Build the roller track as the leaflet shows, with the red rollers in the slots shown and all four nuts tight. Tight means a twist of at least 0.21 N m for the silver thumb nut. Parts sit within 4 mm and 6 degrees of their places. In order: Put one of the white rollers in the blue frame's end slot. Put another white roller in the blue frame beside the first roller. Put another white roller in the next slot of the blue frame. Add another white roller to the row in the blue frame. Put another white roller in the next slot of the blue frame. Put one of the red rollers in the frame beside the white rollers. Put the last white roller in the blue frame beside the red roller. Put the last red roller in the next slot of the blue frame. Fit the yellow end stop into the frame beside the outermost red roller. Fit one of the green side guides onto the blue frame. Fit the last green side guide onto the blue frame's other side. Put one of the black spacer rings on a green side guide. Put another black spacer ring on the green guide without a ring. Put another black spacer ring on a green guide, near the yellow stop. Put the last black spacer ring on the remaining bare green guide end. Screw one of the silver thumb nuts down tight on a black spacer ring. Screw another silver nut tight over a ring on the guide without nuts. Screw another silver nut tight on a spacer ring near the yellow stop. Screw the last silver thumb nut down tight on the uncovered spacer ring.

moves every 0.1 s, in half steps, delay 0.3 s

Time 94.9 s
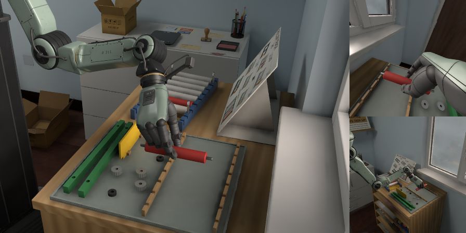C530 R502636457541590486468500405010t520535648i521576650m508554576r486552567e408604529

R488500609
R488500609502502501500
R487502611502504501500
R488502609
R486502609499502502500
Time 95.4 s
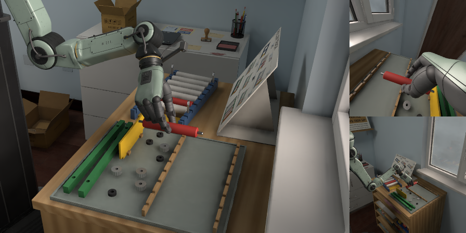C530 R498636484540590485466500406010t519535648i521576650m508554576r486552567e400608540

R486502609
R486502609502502501500t504518495
R486506609
R488518605502502501500
R489540590502504501500
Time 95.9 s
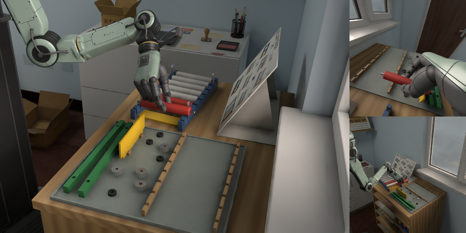C530 R495636514539590483463499407010t519535648i521576650m508554576r486552567e397610549

R493556567
R497560534
R498548508
R498526499
hold
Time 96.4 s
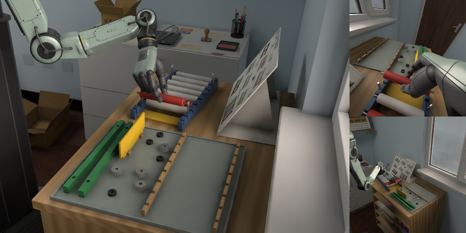C530 R492646537539590483461499408011t521535648i521576650m508554576r486552567e396609554

hold
R499500502
R497502501500498500500
R500504500
R500504500
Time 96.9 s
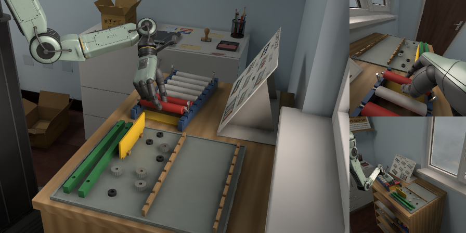C530 R492651538539591483461500408011t521535648i521576650m508554576r486552567e395610554

R498504499
R497508501
R500512500
R500514500
R500514500
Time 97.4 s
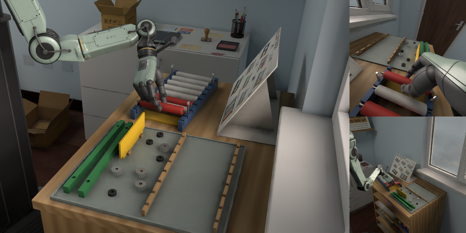C530 R491653538539591484462500408011t521535648i521576650m508554576r486552567e395610553

R500514500t502514496i502488496
R500512500t500505499i500496499
R500506500t500499500i500501500
hold
Rt500498500
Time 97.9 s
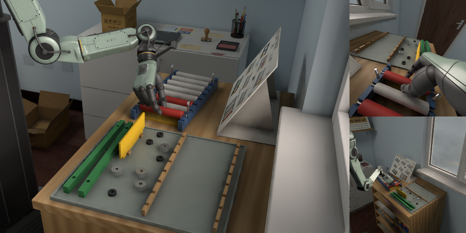C530 R491656538539591484462500408011t521535648i521576650m508554576r486552567e395610553

Rt500498500i500500499
hold
Rt500497500
hold
R500496500
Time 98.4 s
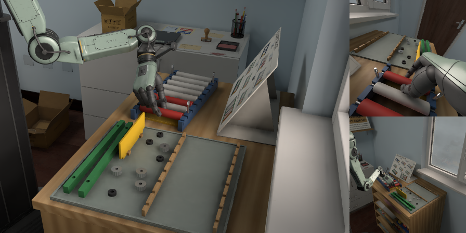C530 R491657537539591484462500408013t521534648i521579650m508554576r486552567e394610553

R499474502t498499500i499502500m500499514r500497513
R501448503t499504500i500498500m500499512r500497511
R500424500t499509499i500494499m500500506r500499505
R501414498t501513497i501489497m500500496r500500497
R499426497t500496501i499503501m500500503r500500503
R499450497t500491502m500500503
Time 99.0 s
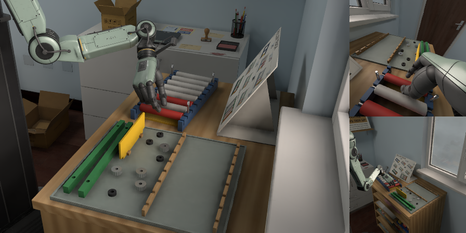C530 R491649538539591484462500407011t520535648i521579649m508552587r487548578e395610554

R501476498t499490502r500500504
R502492501m499500502
hold
hold
Ri500501500
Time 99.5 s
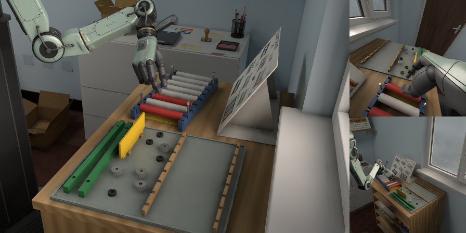C530 R491634538539591484462500408015t520532649i520580650m508552588r487549580e398609554

Rt500494501i500508502m500501505
Rt500480503i503523503m499505526
Rt500468502i507531502m498531551
Rt501466498i506529498m498560552
Rt500475496i507522496m502566530
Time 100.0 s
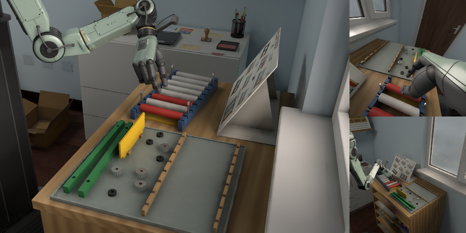C530 R491634538539591484462500408037t519519651i522597653m507554608r487549580e398609554

Rt500486497
Rm502518499
hold
Rm500502500
R497500496500496500500t500508501i501496500m500496500
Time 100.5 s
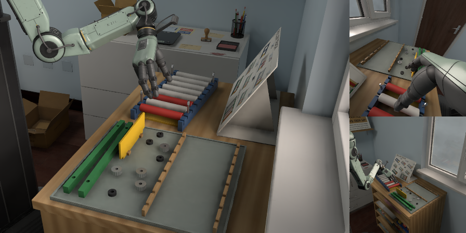C530 R491634538539591484462500408115t520488647i530625649m508625650r487549580e398609554

R496502489500488500500t500512501i501493500m500492500
R491502481500482500500t500513501i500491500m500489500
R488500474498476499500t500511500i500491500m500489500
R487500472498472499500t500511500i500490500m500489500
R485502471497470501500t500511500i500490500m500489500
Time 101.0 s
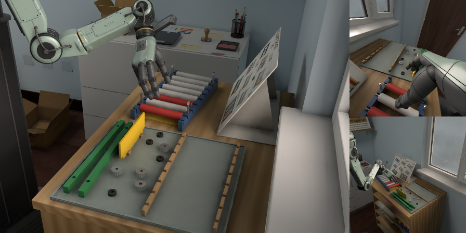C530 R490634536540591487470500405099t520499648i531617650m508617650r487549580e394610553

R486502469497470501500t500511500i500490500m500489500
R488502470498470499500t500511500i500489500m500489500
R488502470496470498500t500511500i500489500m500489500
R486502469496470498500t500509500i500489500m500489500
R486502469498470499500t500508500i500489500m500489500
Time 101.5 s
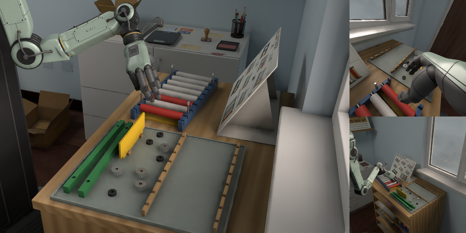C530 R487635527542591498501498400062t520517648i531599650m508598650r487549580e379613548

R486502469498470499500t500508500i500489500m500490500
R486502469498470499500t500508500i500489500m500490500
R486502469498470499500t500509500i500490500m500495500
R486502469496470498500t500502500i500496500m500495500
R486502469496470498500t500503500i500497500m500496500
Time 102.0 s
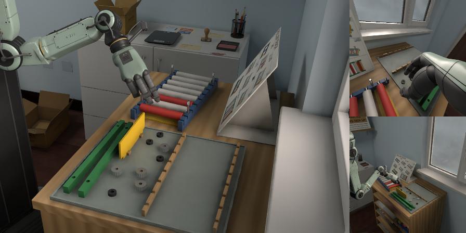C530 R483635520541591509528497404035t520529649i531583650m508583650r487549580e366614546

R488502470498470499500t500501500i500499500m500499500
R488502470497470501500t500507498i499496499m500498499r500500498
R488502470498470499500t500501500i500499500m500499500r500499500
R488502470498470499500t500503500i500499500m500498500r500499500
R488502470497470501500t501507499i500497500m500496499r500500498
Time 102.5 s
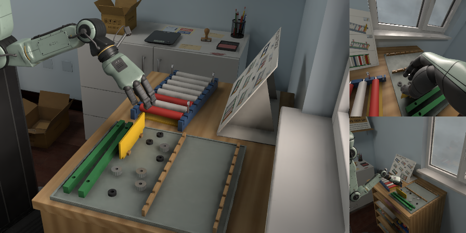C530 R479636511536591519558495419021t520537648i530575649m508577649r487549579e360613548

R488504470497470501500t500499500i500501500m500501500r500501500
R488504470498470499500m500501501
R488504470498470499500m500502501r500500502
R488504470497470501500
R490506469497470501500
